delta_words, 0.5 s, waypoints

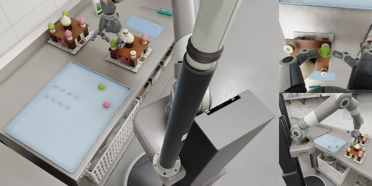R -131 903 937, 0 100 1, -87 0 49, 42, tips 0 -34 158, 30 111 167, 0 32 160, -30 113 166. Base. Camera 1031, 1 83 56, 100 -1 0

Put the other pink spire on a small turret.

R left 3 up 16 near 52 ccw 10 open 3t500498500i500513490m500502500r500512490 B500500500
